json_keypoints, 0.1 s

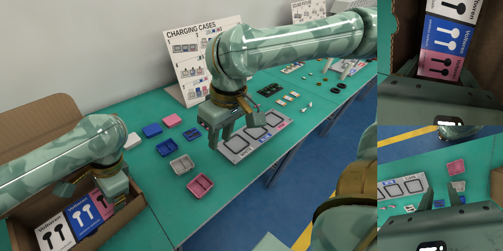R 372 -286 141, -2 0 -100, 0 100 0, 34. L 463 -9 22, -3 26 -97, 99 11 0, 91. Base. Camera 189 -50 469, 57 -44 -69, -61 -79 0
{"right": {"points": [373.9, -285.8, 260.9, 372.0, -312.7, 140.9, 371.8, -258.8, 140.9]}, "left": {"points": [466.5, -40.1, 138.2, 518.4, -2.7, 22.5, 408.3, -15.3, 22.2]}, "base": [0.0, 0.0, 0.000]}

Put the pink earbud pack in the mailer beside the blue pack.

{"right": {"points": [374.1, -285.9, 260.7, 372.2, -312.9, 140.7, 372.0, -258.9, 140.8]}, "left": {"points": [466.6, -40.6, 137.8, 522.8, -2.3, 22.3, 403.9, -15.8, 21.9]}, "base": [0.1, 0.0, 0.000]}
